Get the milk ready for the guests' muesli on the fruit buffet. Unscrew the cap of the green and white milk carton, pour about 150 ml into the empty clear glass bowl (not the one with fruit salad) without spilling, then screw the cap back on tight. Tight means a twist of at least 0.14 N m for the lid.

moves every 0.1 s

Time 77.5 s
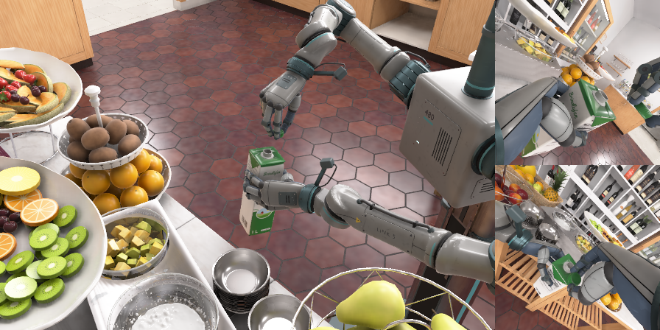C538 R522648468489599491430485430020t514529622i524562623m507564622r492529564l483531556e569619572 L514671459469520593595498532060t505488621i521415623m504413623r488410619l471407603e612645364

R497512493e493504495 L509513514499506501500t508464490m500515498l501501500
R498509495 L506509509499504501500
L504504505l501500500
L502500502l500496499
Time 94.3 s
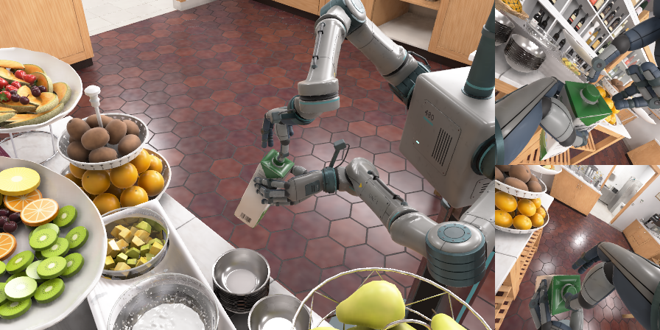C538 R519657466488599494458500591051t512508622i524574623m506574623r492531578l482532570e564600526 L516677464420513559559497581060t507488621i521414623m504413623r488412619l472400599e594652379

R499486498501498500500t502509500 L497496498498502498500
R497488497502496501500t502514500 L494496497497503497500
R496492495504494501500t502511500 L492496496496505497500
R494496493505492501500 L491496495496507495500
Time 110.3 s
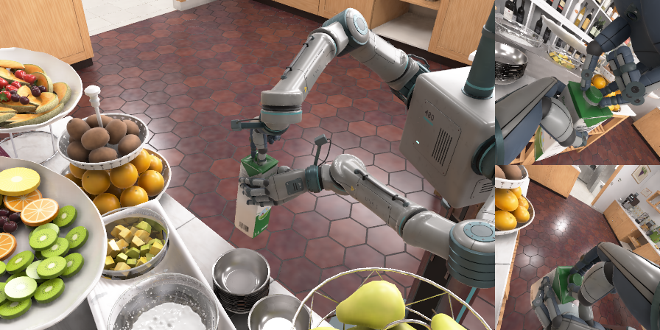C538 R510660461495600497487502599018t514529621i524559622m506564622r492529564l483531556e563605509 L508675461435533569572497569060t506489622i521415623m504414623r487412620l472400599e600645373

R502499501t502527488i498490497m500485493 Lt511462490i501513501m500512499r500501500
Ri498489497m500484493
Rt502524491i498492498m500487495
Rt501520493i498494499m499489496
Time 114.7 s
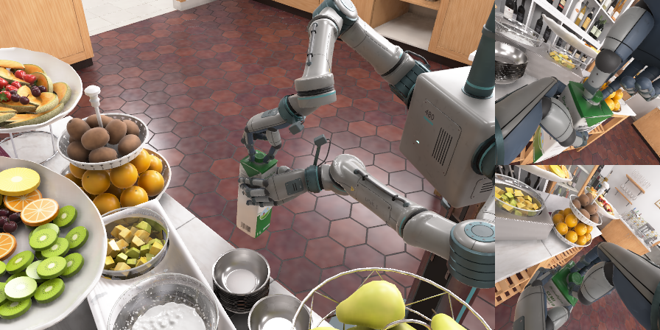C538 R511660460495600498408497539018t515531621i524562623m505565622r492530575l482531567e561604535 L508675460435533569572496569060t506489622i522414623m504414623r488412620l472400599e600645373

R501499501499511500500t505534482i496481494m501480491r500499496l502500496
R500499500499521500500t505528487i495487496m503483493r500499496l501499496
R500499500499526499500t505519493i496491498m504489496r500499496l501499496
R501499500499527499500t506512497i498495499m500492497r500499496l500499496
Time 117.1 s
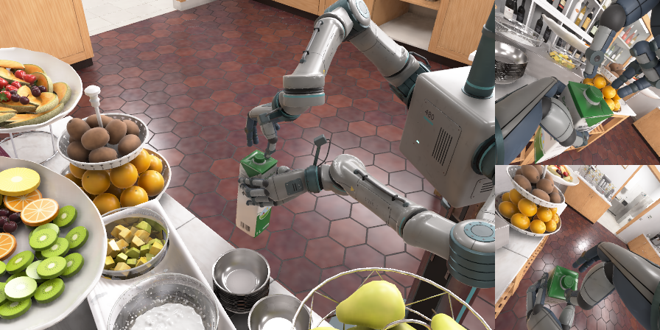C538 R511652461495600498446500584044t515518622i524577623m506578623r491530575l482531565e566599519 L508675460435533569572496569061t507490622i521414623m504414623r487413620l472400599e600645373

R501489500r500501503l500501505
Rl500500504
R501498500l500501502 Lt509462490r501501500
Rl500501502
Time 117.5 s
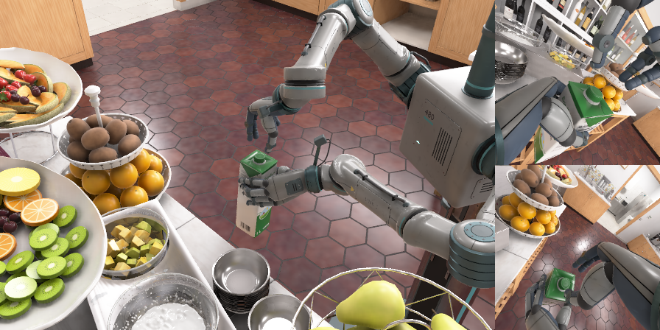C538 R511649461496600498446500584045t515518622i524577623m507577623r491531578l482532569e567598518 L508675460435533569572496569061t507490622i521414623m504414623r487413620l472400599e600645373

hold
hold
hold
hold
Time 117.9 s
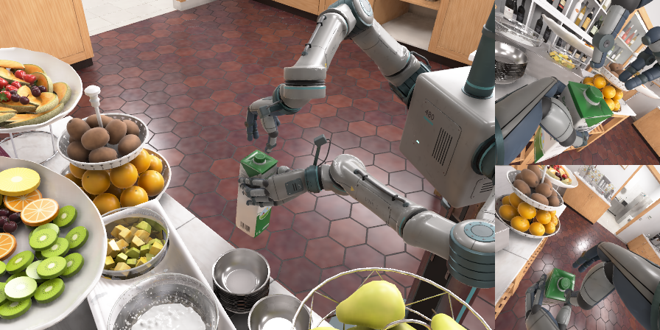C538 R511649461496600498446499584045t515518622i524577623m507577623r491531578l482533570e567598518 L508675460435533569572496569061t507490622i521414623m504414623r488413620l472400599e600645373

hold
hold
hold
hold
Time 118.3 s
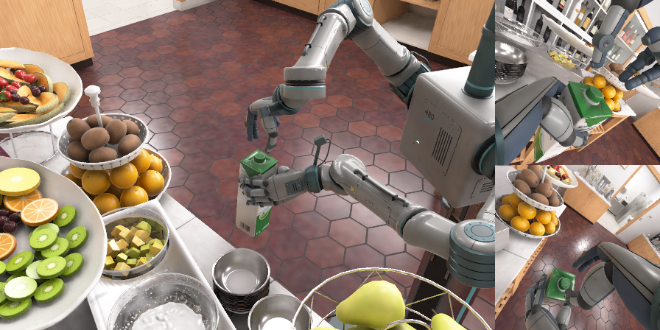C538 R511649461496600498446499584045t515518622i524577623m507577623r491531578l482533570e567598518 L508675460435533569572496569061t507490622i521414623m504414623r488413620l472400599e600645373

R501503501500493500500t500505500i500495500m500494500
R500507501501485500500
R500510501501481500500t500505500e492507521 Lt508462490i500514500
R500513501500481500500t500506499i499495499m500496499r500500499
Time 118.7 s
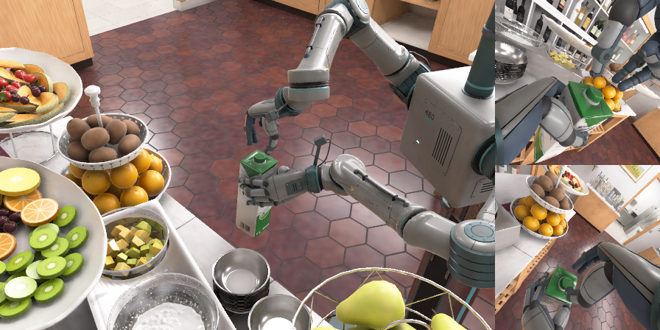C538 R511652461496600498432499573035t515522622i524572623m507572623r491531578l482533570e565599523 L508675460435533569572496569060t507490622i521414623m504414623r488413620l472400599e600645373

R500513500500482501500t500502500i500499500m500500499
R501513499501482501500m500501500
R501511499501484500500
R501508500500488500500t500499500
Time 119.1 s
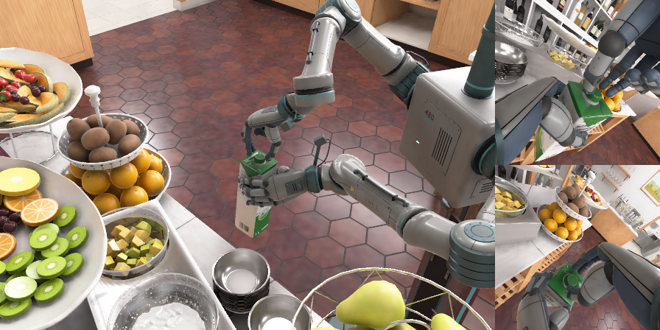C538 R511657461496600498415497553033t515524622i524571623m507572623r491531578l482533570e562603531 L508675460435533569572496569060t506489621i521414623m504413624r488412620l472400599e600645373

R501505500500491500500
R501503500500494500500
R501502500
hold
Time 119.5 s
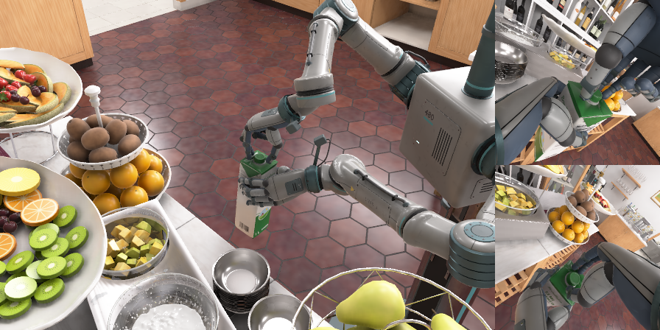C538 R511659461496600498410497544033t515524622i524571623m507572623r491531578l482533570e561604534 L508675460435533569572496569060t506489621i521414623m504413624r488412620l472400599e600645373

hold
hold
Lt510462490m500513498r499502500
hold
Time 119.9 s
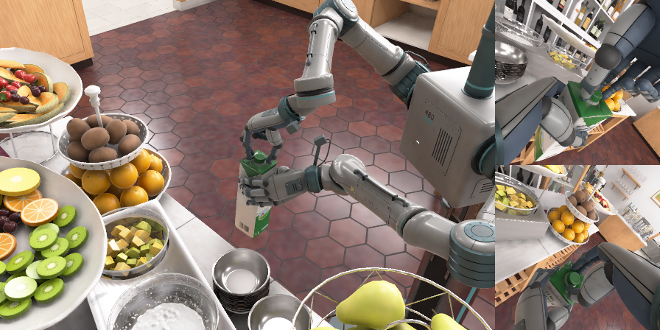C538 R511659461496600498410497544033t515523622i524571623m507572623r491531578l482533570e561604534 L508675460435533569572496569060t506489621i521414623m504413624r488412620l472400599e600645373

hold
hold
hold
hold
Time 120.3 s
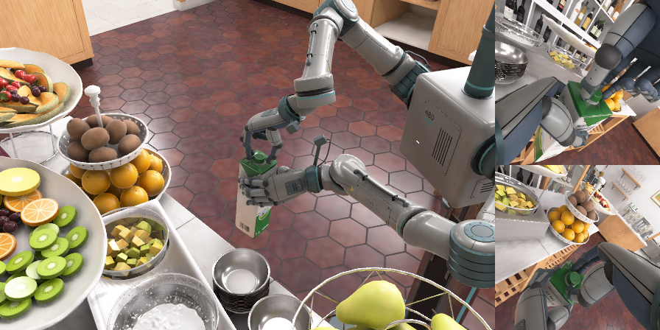C538 R511659461496600498410497544033t515523622i524571623m507572623r491531578l482533570e561604534 L508675460435533569572496569060t506489622i521414623m504413623r487412620l472400599e600645373

hold
hold
hold
Rt500505500i500492500m500494500
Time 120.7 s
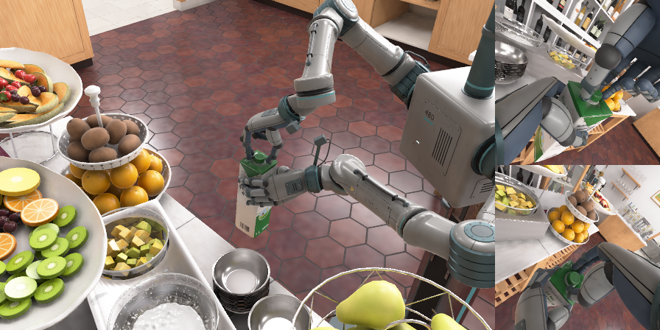C538 R511659461496600498410497544033t515523622i524571623m507572623r491531578l482533570e561604534 L508675460435533569572496569060t506489622i521414623m504413623r487412620l472400599e600645373

R500500500
Rt500505500i500492499m500494500
Rt500501500m500494500
R501500500t501512497i499493499m499494498r500499498l501499499
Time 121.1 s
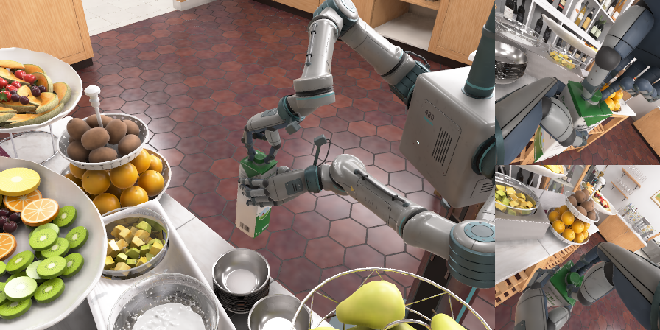C538 R511660461496600498410497544023t515527622i524564623m507565623r491531578l482533570e561604534 L508675460435533569572496569060t506489622i521414623m504413623r487412620l472400599e600645373

Rt502523491i498488497m499490495r500499496l501499496
Rt504530487i497485496m499488494
Rt503527489r500499496l502499496
Ri497484496m500487495r500499496l502500496
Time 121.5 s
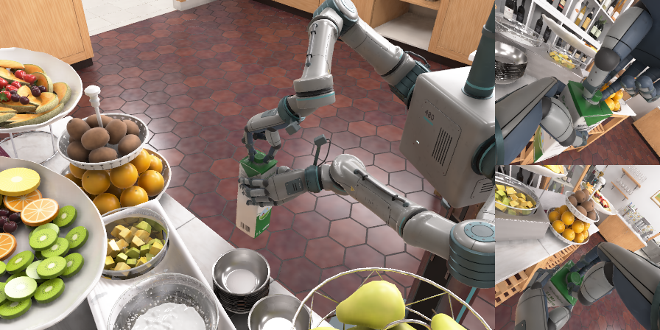C538 R511660461496600498410497544019t515530621i524563623m506564622r492530574l483531566e561604534 L508675460435533569572496569060t506489622i521414623m504413623r487412620l472400599e600645373

Rm500488495r500499496l501500496
R501499501500507500500t503523491i498486496m500489496r500499496l501499496
R501499501499519500500t503521492i498489497m499491496r500499496l500499496
R501499500499527500500t503519493i498490497m499492497r500499496l500500496
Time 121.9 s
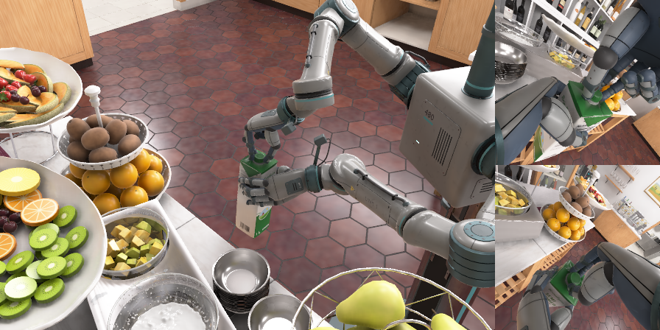C538 R511660461496600498417498556019t513529622i525562623m506564622r492529570l484530560e561603530 L508675461435533569572497569060t506489622i521414623m504413623r487412620l472400599e600645373

R501499500499528500500t504517494i498492498m500493497r500499496
R501499500499522500500t507517494r500500496l500501498
Rt509518494i497491498m500491497r500500496
Rt510522492i497489497m499488495
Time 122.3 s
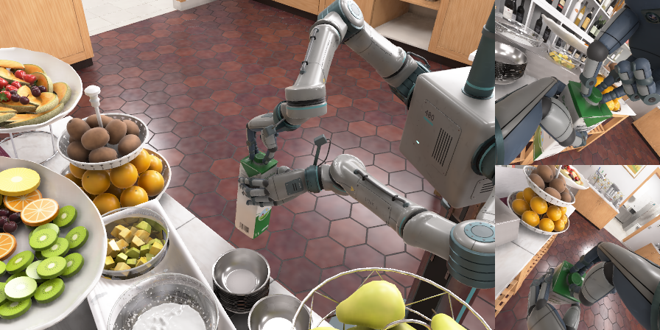C538 R511660461495600498437499578019t511529621i525562623m507565623r492528566l483531557e562603522 L508675460436533569572497569060t505489621i521414623m504413623r487412620l472400599e600645373

Rt509523491i497488497m499487495r500500497
Rt509522492m499488495
Ri497489497
R501499500500502499500t509521493i498491498m499490496
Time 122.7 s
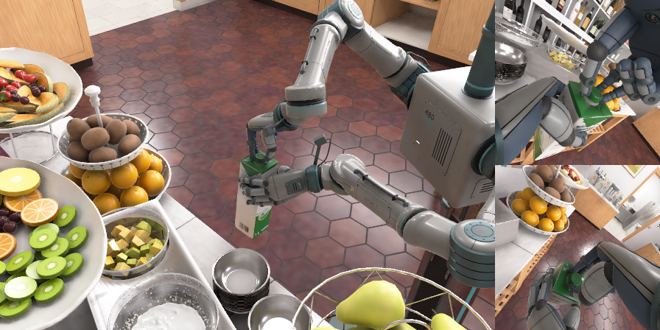C538 R511660461495600498437499578019t512529622i524561623m506564623r492528564l483531556e562603522 L508675461436533569572497569060t505489621i521414623m504413623r487412620l472400599e600645373

R502499501499509499500t510520493
R502499501499517500500t510519493i498492498
R501499500500514500500m500491497
Rt510518494 Lt513463490
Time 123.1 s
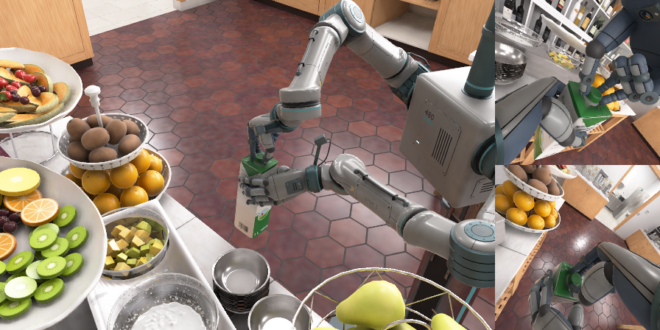C538 R511660461495600498451500587019t511529622i524560622m506564623r492528564l483531556e563603518 L508675461436533569572497569060t504489621i521414623m504413623r487411620l472400599e600645373

Rt511518494i498493498m500491497
hold
Rt512517494i498494498m499491496
Rt509516494
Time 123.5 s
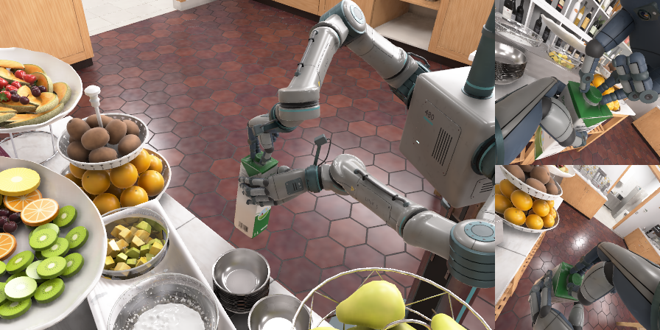C538 R511660461495600498452500588018t517529622i524560622m506564623r492528564l483531556e563603517 L509675461436533569573497569060t505489621i522414623m504413623r487411620l472400599e600645373

Rt504516494
Rt501519493i498493498m500490496
Rt498518493i499493498m500489496
Rt497520492i499492498m500488495
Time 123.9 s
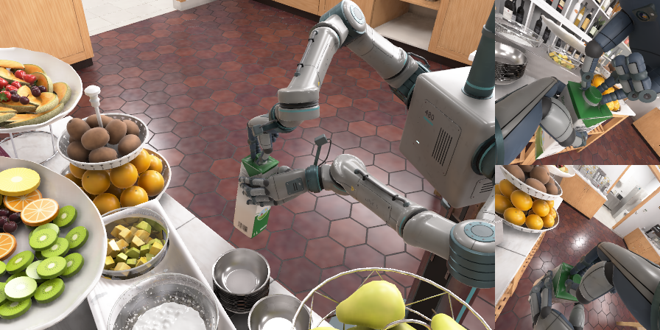C538 R511660461495600498452500588014t522532621i523558622m506564622r492528564l483531556e563603517 L509675461435533569572497569060t505489621i522415623m505413623r487411620l472400599e600645373

Rt497521492
Rt496519492 Lt513463490m499513498r501503500
Rt495513495i499497499m500493497r500500498l501500499
Rt494505499i500502501m500497499r500500497l500500499
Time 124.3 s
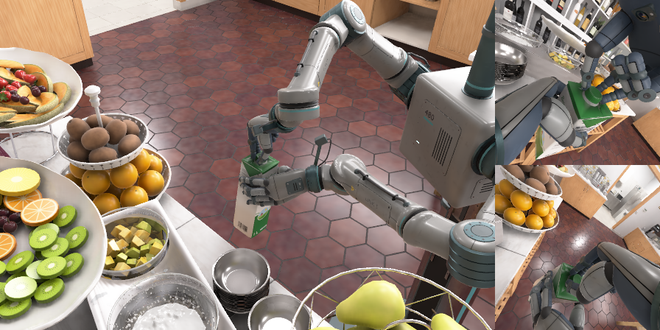C538 R511660461495600498452500588014t521532621i524557622m506564622r492528564l483531556e563603517 L509675461435533569572497569060t505489621i522415623m504414623r488412619l472400599e600645373

Rt497503499i500501500m500498499r500500499
R502500501500500500500t501501500i500499500m500499500r500500501l500500501
R502500501500501500500t501499499i499500500m500501500
R502499501t500497500i500502501m500504500
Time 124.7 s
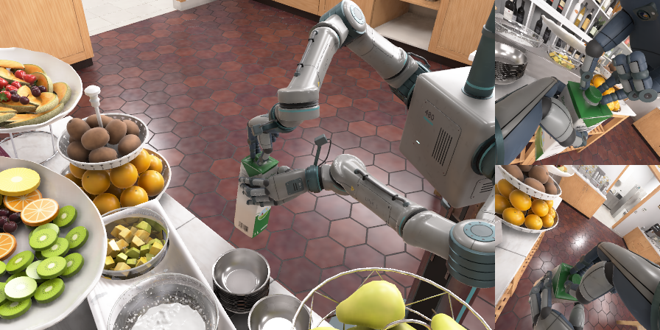C538 R511660461495600498453500588018t522529622i524560622m506565623r492528564l483531556e563603517 L509675461435533569572497569060t506489621i521415623m504414623r488412619l472400599e600645373

R502494500t497490500i500515501m500512500r500500503l500500502 Lt513462490r500503500
R502486500t494483500i500523500m500514500r499501506l500499506
R503477501500500500500t492482499i499520499l500500508 L499494500500501499500
R503470503t496494500i500509499r499502507 L497487499500502499500
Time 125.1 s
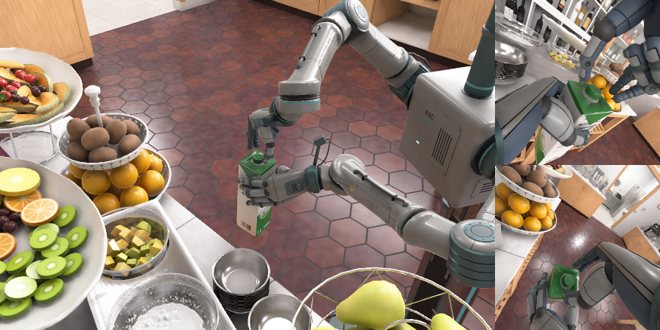C538 R511654461496600498454500589051t517513622i524581624m506579623r492529570l483531561e565600517 L508675460436533569572496569060t510489622i521413623m503414623r488413619l472400599e600645373

R505465508498500501500t498501500i500500499r500500505l500500506 L493481497500502500500t507462489e503494498
R508461515496500502500r500501504l500500505 L488477496500503499500e502495499
R512461523494500503500t500502500i500498500r500501503l500500505 L483475496500504499500e501491500
R514465529492500504500t500501500r500501502l500501502 L479475496500504499500
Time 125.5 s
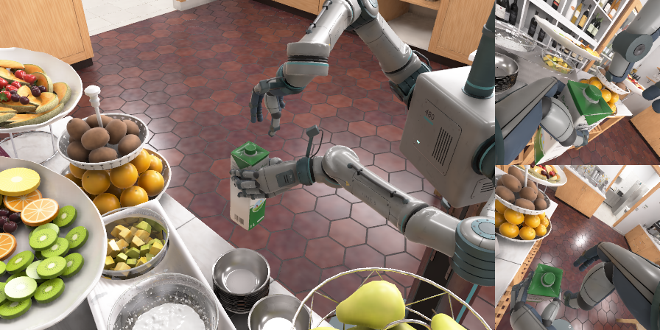C538 R514638467493599492454503589051t515514622i524581623m506580623r491530576l482531567e571593524 L503666459439534572575495566060t508489622i521413623m503413623r488413619l472400599e601642373

R517470535490500505500r500501502l500501502 L476478495500504499500t508463490m501513498
R518474538489500506500l500501502 L472479493500504499500
R518480540488500506500l500501502e512508560 L467482492499504499500
R518485541487500506500l500501502 L462485490499505498500
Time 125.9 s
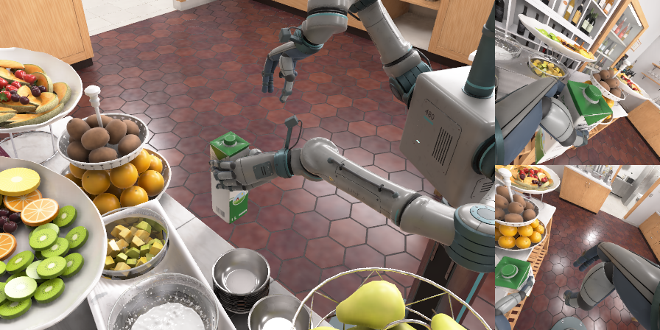C538 R521627482484596476453514587050t515515622i524580623m506580623r491531578l482532569e577592549 L490658456445535576579494561060t508489622i521413623m504413623r488412619l472400599e598637376

R514491533486500507500 L459491490500506498500t507463490
R508496517485500507500 L458496490500506498500
R503500505487500507500 L463501489500504498500e482496522
R501501501489500506500 L468504489500502499500e485500520
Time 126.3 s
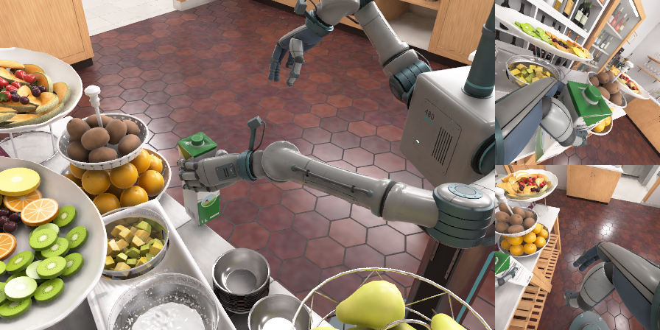C538 R525624491474586456450527582050t515515622i524580623m506580623r491531578l482532570e579602568 L473656453453537580584491554060t506488621i521413623m504413623r488412619l472400599e591634384

R502500500491500504500 L477507491e488502516
R502500501495500502500 L484506495e492502512
R502500501498500501500 L491504497
hold
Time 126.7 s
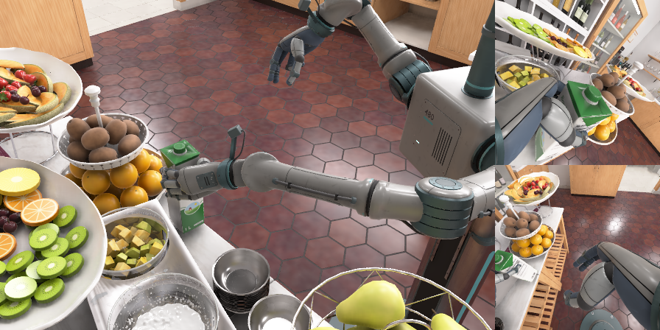C538 R525625491470581449449532580050t515515622i524580623m506580623r491531578l482532570e579606572 L465660450454537580584491553060t505488621i521414623m504413623r488412619l472400599e587635390

hold
hold
hold
hold
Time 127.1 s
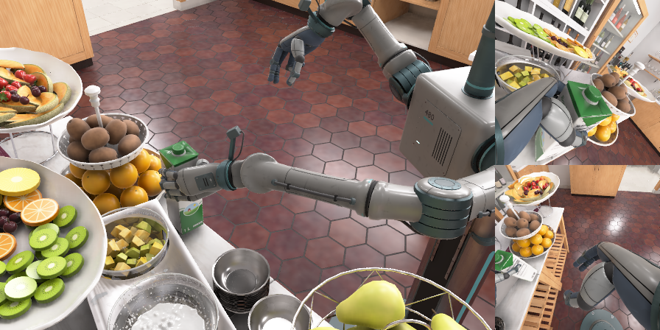C538 R525625490470581449449532580050t515515622i524580623m506580623r491531578l482532570e579606572 L465660450453537580584491553060t505488621i521413623m504413623r488412619l472400599e587635390

hold
R501499500 L502497500
hold
hold
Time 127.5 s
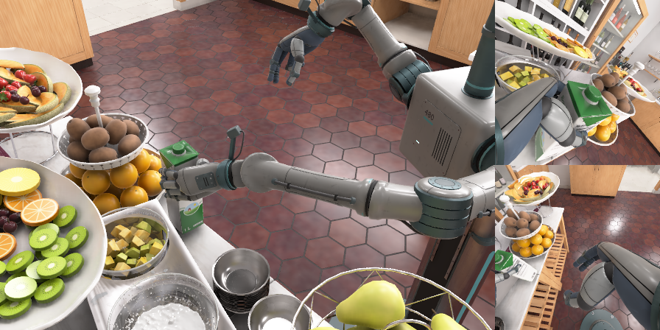C538 R525625490470581449449532580050t515515622i524580623m506580623r491531578l482532570e579606572 L465660450453537580584491553060t506488621i521413623m504413623r488412619l472400599e587635390

hold
hold
hold
hold
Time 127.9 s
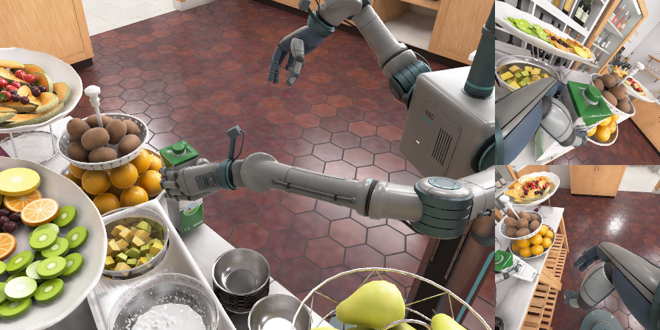C538 R525625490470581449449532580050t515515622i524580623m506580623r491531578l482532570e579606572 L465660450453537580584491553060t506488621i521413623m504413623r488412619l472400599e587635390

hold
hold
hold
Lt511463490m500514498r499503500
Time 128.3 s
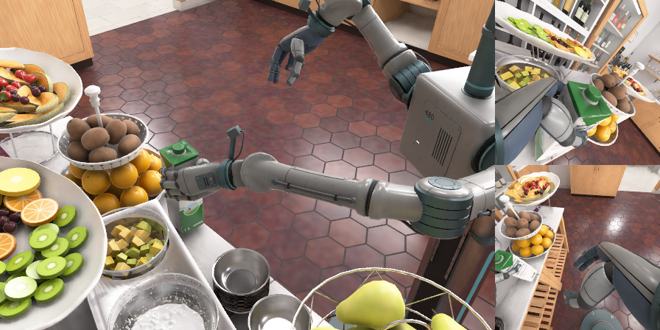C538 R525625490470581449449532580050t515515622i524580623m506580623r491531578l482532570e579606571 L465660450453537580584491553060t506488621i521413623m504413623r488412619l472400599e587635390

L502499500
L502501501499500500500
L502503501499499499500
L502503501
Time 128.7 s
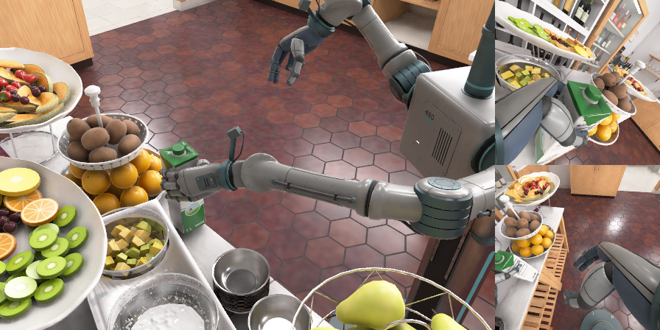C538 R525625490470581449449532580050t515515622i524580623m506580623r491531578l482532570e579606571 L465661450453538580584491554060t507488622i521413623m504413623r487412619l472400599e587635390

L502503501499499500500
L502503500499499500500t508463490r500503500
L501502500
L501501500
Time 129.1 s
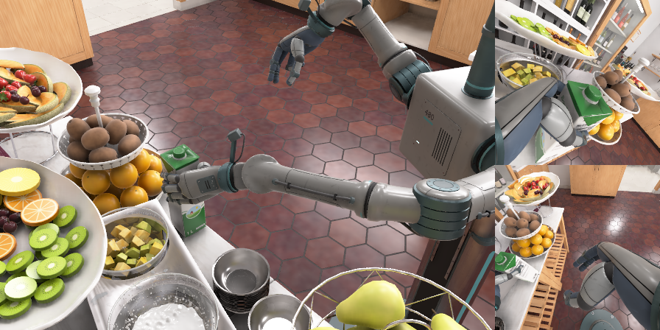C538 R525625490470581449449532580050t515515622i524580623m506580623r491531578l482532570e579606572 L465663450452538579583491555060t506488622i521413623m504413623r487412619l472400599e587636390

L502500500
L502500500
hold
hold
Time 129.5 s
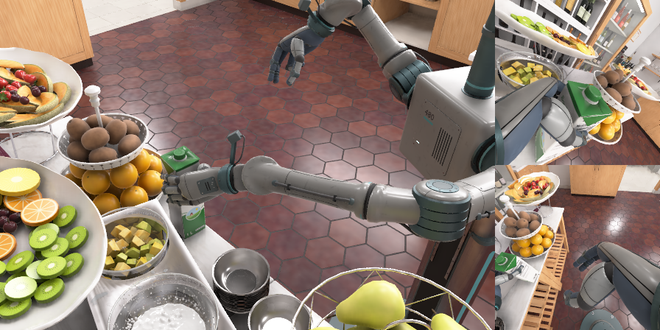C538 R525625490470581449449532580050t515515622i524580623m506580623r491531578l482532570e579606572 L465664450452538579583491555060t506488621i521413623m504413623r487412619l472400599e587636390

hold
hold
hold
hold
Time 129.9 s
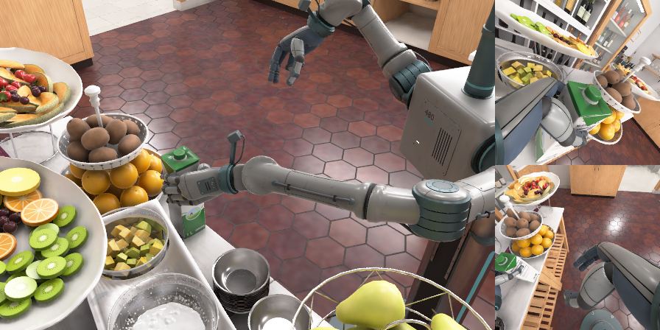C538 R525625490470581449449532580050t515515622i524580623m506580623r491531578l482532570e579606572 L465664450452538579583491555060t506488621i521413623m504413623r487412619l472400599e587636390

hold
hold
hold
hold
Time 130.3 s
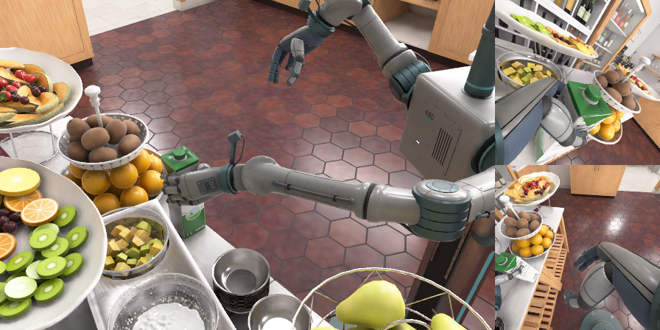C538 R525625490470581449449532580050t515515622i524580623m506580623r491531578l482532570e579606572 L465664450452538579583491555060t506488621i521413623m504413623r487412619l472400599e587636390

hold
hold
hold
hold
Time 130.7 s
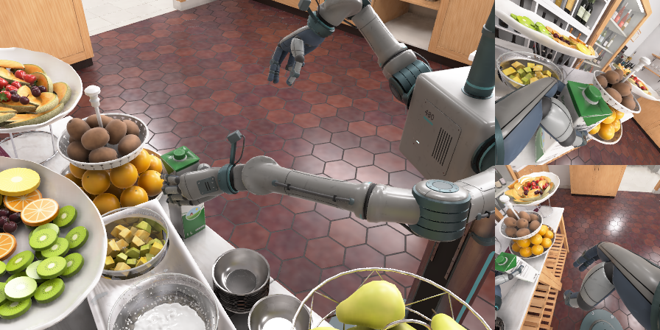C538 R525625490470581449449532580050t515515622i524580623m506580623r491531578l482532570e579606572 L465664450452538579583491555060t506488621i521413623m504413623r487412619l472400599e587636390

hold
hold
hold
hold
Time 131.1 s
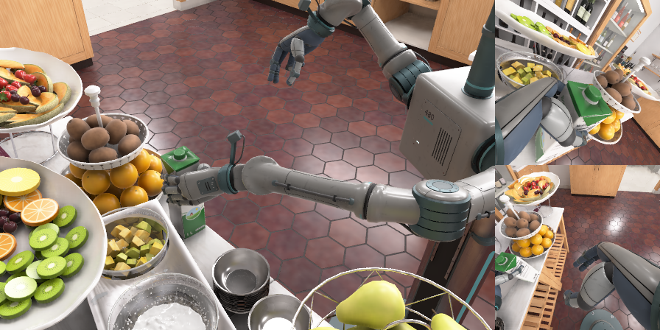C538 R525625490470581449449532580050t515515622i524580623m506580623r491531578l482532570e579606572 L465664450452538579583491555060t506488621i521413623m504413623r487412619l472400599e587636390

Lt508463490m501514498r501504500
hold
hold
hold
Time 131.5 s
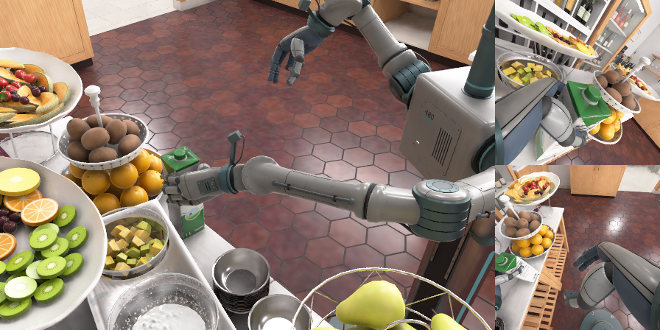C538 R525625490470581449449532580050t515515622i524580623m506580623r491531578l482532570e579606572 L465664450452538579583491555060t505488621i521414623m505413623r488412619l472400599e587636390

hold
hold
hold
hold
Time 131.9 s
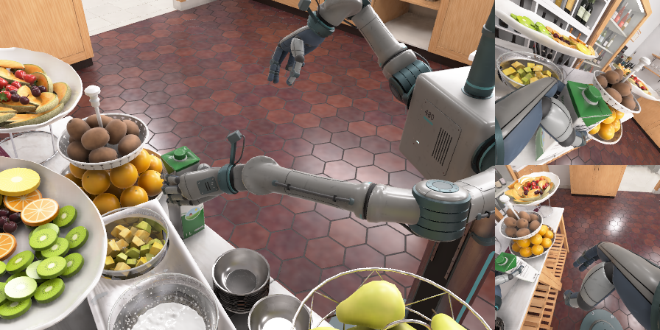C538 R525625490470581449449532580050t515515622i524580623m506580623r491531578l482532570e579606572 L465664450452538579583491555060t505488621i521414623m505413623r488412619l472400599e587636390

hold
hold
hold
hold
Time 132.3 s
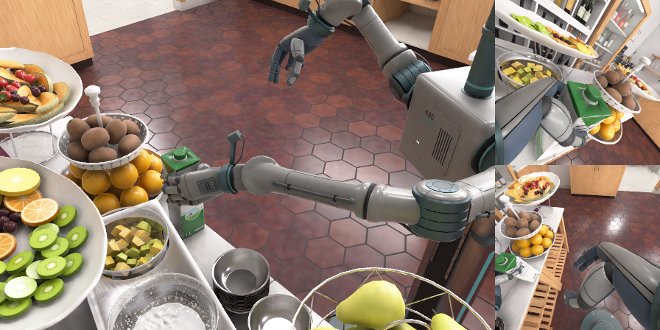C538 R525625490470581449449532580050t515515622i524580623m506580623r491531578l482532570e579606572 L465664450452538579583491555060t505488621i521414623m505413623r488412619l472400599e587636390

hold
hold
Lt510463490r499504500
hold
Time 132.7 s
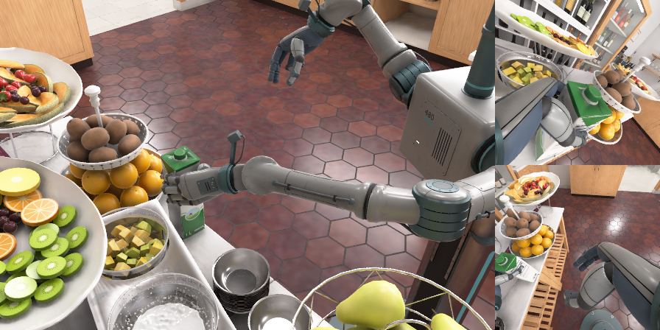C538 R525625490470581449449532580050t515515622i524580623m506580623r491531578l482532570e579606572 L465664450452538579583491555060t505488621i521414623m505413623r488412619l472400599e587636390

hold
hold
hold
hold
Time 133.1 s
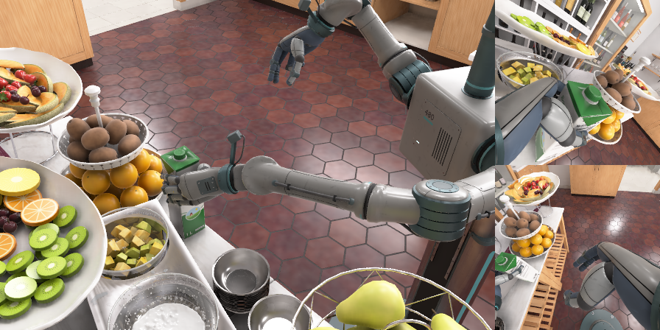C538 R525625490470581449449532580050t515515622i524580623m506580623r491531578l482532570e579606572 L465664450452538579583491555060t506488621i521414623m505413623r487412619l472400599e587636390

hold
hold
hold
hold
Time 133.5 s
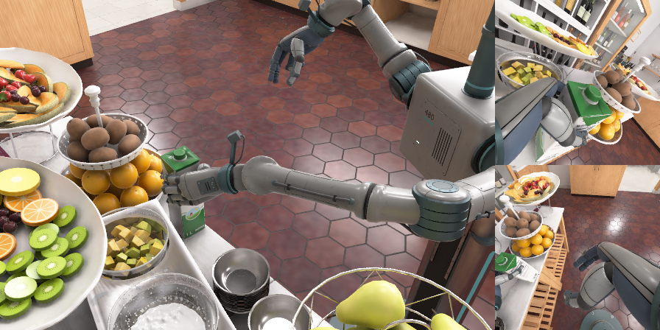C538 R525625490470581449449532580050t515515622i524580623m506580623r491531578l482532570e579606572 L465664450452538579583491555060t506488621i521414623m505413623r487412619l472400599e587636390

hold
hold
hold
hold
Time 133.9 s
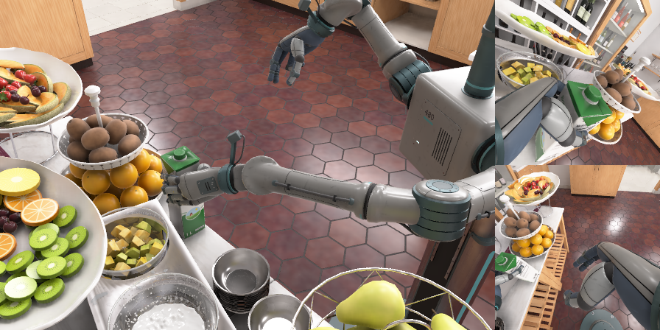C538 R525625490470581449449532580050t515515622i524580623m506580623r491531578l482532570e579606572 L465664450452538579583491555060t506488621i521414623m505413623r487412619l472400599e587636390

hold
L501499500
L501500500
hold
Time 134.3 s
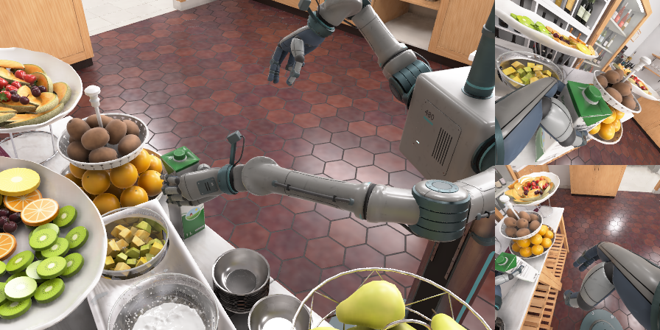C538 R525625490470581449449532580050t515515622i524580623m506580623r491531578l482532570e579606572 L465664450452538579583491555060t506488621i521414623m505413623r487412619l472400599e586637390

hold
hold
hold
hold
